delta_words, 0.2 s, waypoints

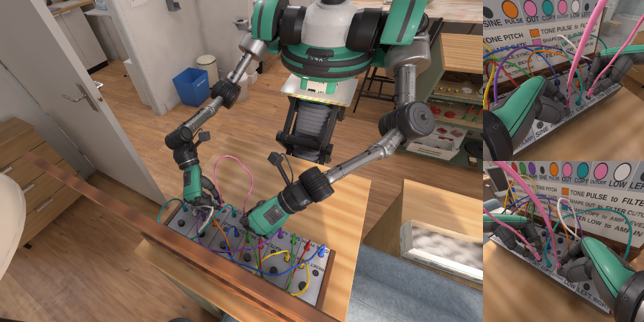R -109 544 334, 60 79 -13, -26 4 -96, 0, tips 13 37 125, 17 56 127, 7 45 63, -10 43 56, -22 42 51. L -33 551 295, -44 80 40, 66 -2 75, 0, tips 14 -36 124, 17 -55 125, 7 -45 63, -10 -43 56, -22 -42 51. Base. Camera 635, -6 73 68, 100 8 0

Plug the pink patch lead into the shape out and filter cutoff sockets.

R down 2 tipaway 0t503516494i502484494m500500501r500500500l500500501 L right 1 up 3 tipaway 2 tipleft 3t501501500i499497500m500501508r500504506l501502506 B500500500
